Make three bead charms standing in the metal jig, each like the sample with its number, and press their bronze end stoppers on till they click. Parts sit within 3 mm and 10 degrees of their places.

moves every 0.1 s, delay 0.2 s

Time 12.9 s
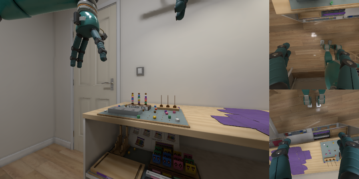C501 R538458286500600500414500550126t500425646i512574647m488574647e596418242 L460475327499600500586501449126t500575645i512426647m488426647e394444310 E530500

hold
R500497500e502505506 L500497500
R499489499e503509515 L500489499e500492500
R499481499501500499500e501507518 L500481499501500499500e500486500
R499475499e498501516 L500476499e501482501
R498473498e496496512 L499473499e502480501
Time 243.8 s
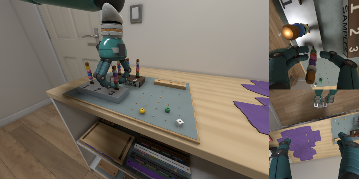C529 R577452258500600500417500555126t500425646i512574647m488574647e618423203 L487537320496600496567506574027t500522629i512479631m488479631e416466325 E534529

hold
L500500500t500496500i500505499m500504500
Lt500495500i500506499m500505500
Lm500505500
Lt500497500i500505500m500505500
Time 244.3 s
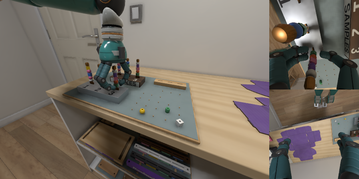C529 R577452258500600500417500555126t500425646i512574647m488574647e618423203 L487538320497600496567505574023t500520629i512481631m488480631e416467325 E534529

Lt500497500i500505500m500505500
Li500505500m500505500
Lt500497500i500505500m500505500
Lt500496500i500505500m500505500
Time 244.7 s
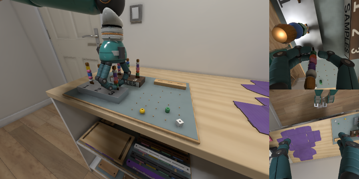C529 R577452258500600500417500555126t500425646i512574647m488574647e618423203 L487538320497600496567505574013t500516630i512487630m488486631e416467325 E534529

Lt500496500i500505500m500505500
Lt500501500i500505500m500500499
Lt500499499i500501500m500502499
Lt500498498i500500499
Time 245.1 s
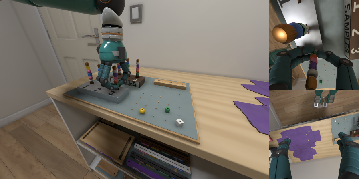C529 R577452258500600500417500555126t500425646i512574647m488574647e618423203 L487538320497600496567505574006t500514630i512492631m488490632e416467325 E534529

Lt500496498i500500499m500503499
L500500500500504500500t500497499
L500500500500509500500
L500500500500511500500
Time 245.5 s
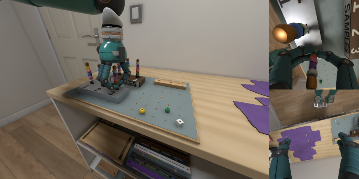C529 R577452258500600500417500555126t500425646i512574647m488574647e618423203 L487538320497600496567505574006t500514629i512492631m488490631e416467325 E534529

L500500500500510500500t500499499m500502499
Lt500499500m500501500
Lt500501500i500499500m500499500
Lt500502500i500497500m500498500
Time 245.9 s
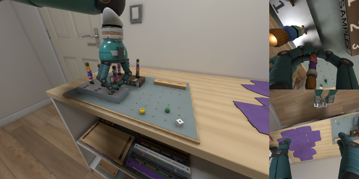C529 R577452258500600500417500555126t500425646i512574647m488574647e618423203 L487538320496600496577505563006t500514630i512492631m488490631e416467325 E534529

Lt500504500i500496500m500496500
Lt500505500i500495500m500495500
Lt500507500i500489500m500490500
Lt500505500m500492500
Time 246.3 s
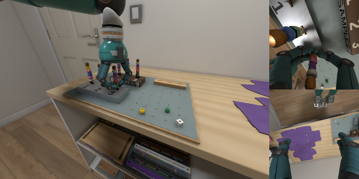C529 R577452258500600500417500555126t500425646i512574647m488574647e618423203 L487538320496600496577505563012t500517630i512489631m488487631e416467325 E534529

hold
hold
hold
hold
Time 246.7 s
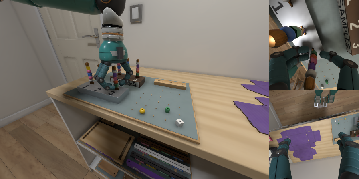C529 R577452258500600500417500555126t500425646i512574647m488574647e618423203 L487538320496600496577505563027t500522630i512479631m488479631e416467325 E534529

L500499500500501500500t500499500
L500494500
L500488500
L500481500
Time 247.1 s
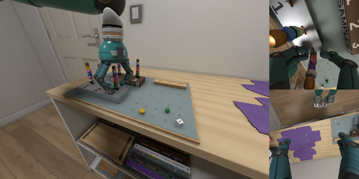C529 R577452258500600500417500555126t500425646i512574647m488574647e618423203 L487538320496600496578506563027t500522630i512479631m488478631e416466325 E534529

L501477499
L501475499
L500474499e500486499
L500474499e501486499
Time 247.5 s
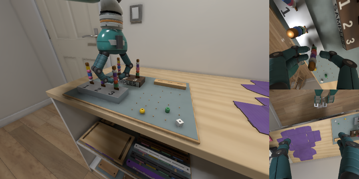C529 R577452258500600500417500555126t500425646i512574647m488574647e618423203 L487529320496600497578505563026t500522630i512479631m488478631e416462325 E534529

L501477499e500489499
L500486500
L500495500
hold
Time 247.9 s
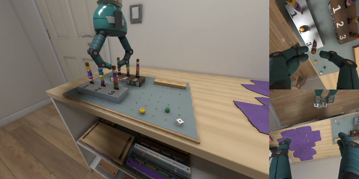C529 R577451258500600500417500555126t500425646i512574647m488574647e618422202 L488518320496600497578505563026t500522630i512479631m488478631e415457324 E534529

hold
L500489500
L499477499t500504500i500496500m500496500
L497467493t500507500i500493500m500494500
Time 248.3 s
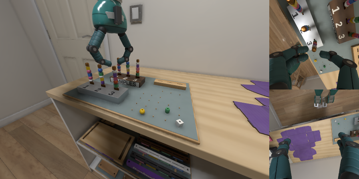C529 R577452258500600500417500555126t500425646i512574647m488574647e618423203 L487518320496600496578506563026t500522630i512479631m488478631e415457324 E534529

L495462487
L493468485m500496499
L493478486m500498499
L496489491
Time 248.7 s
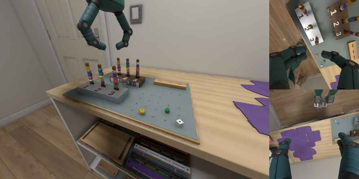C529 R577452258500600500417500555126t500425646i512574647m488574647e618423202 L486503316496600497578505563038t500528630i512473631m488473631e414451322 E534529

hold
hold
hold
hold
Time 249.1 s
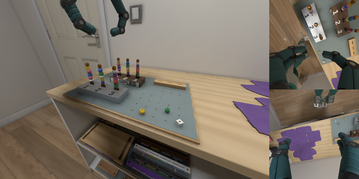C529 R577452258500600500417500555126t500425646i512574647m488574647e618423203 L485499313496600497578505563040t500529630i512472631m488472630e413449322 E534529

hold
L500500500
hold
hold
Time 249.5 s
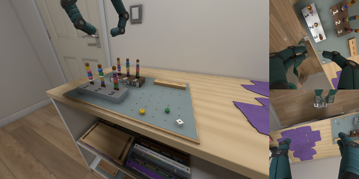C529 R577452258500600500417500555126t500425646i512574647m488574647e618423203 L485499313496600496578505563040t500529630i512472631m488472630e413450322 E534529

hold
hold
hold
hold
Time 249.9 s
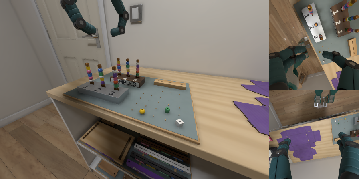C529 R577452258500600500417500555126t500425646i512574647m488574647e618423203 L485499313496600496578506563040t500529630i512472631m488472630e413450322 E534529

done
